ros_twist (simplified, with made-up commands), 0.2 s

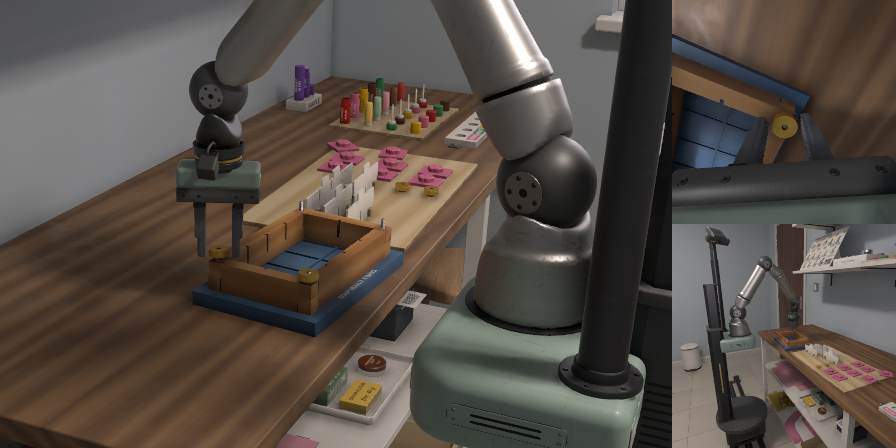R 482 -6 84, 0 0 -100, 91 41 0, 36. Base. Camera -169 1185 639, 35 -87 -36, -92 -38 4

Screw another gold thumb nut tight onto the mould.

twist: {linear: {x: 0.000, y: 0.000, z: 0.000}, angular: {x: 0.00, y: 0.00, z: 0.31}}
gripper: {position: 0.025}
cmd_vel: {linear: {x: 0.000, y: 0.000}, angular: {z: 0.00}}
